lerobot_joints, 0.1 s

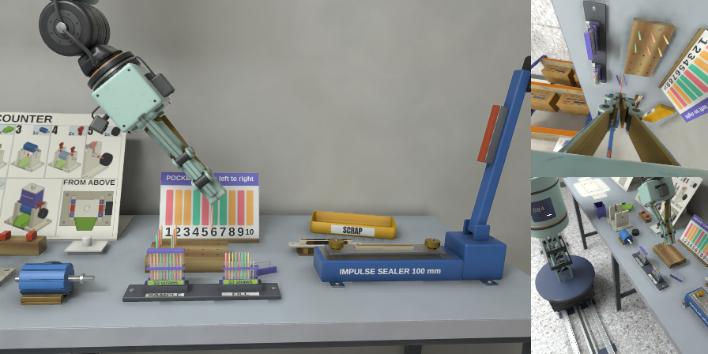R joints -45 49 125 51 -35 -7, 681 436 159, 64 0 -77, 0 100 1, 3. Torso joints 259. Camera 698 -339 332, 10 98 -19, 100 -9 3
{"j1.pos": -45.0, "j2.pos": 48.8, "j3.pos": 124.7, "j4.pos": 51.1, "j5.pos": -35.3, "j6.pos": -7.4, "grip.pos": 2, "t1.pos": 259.4}

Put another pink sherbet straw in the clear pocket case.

{"j1.pos": -40.2, "j2.pos": 48.9, "j3.pos": 125.1, "j4.pos": 45.4, "j5.pos": -35.6, "j6.pos": -6.2, "grip.pos": 2, "t1.pos": 259.3}
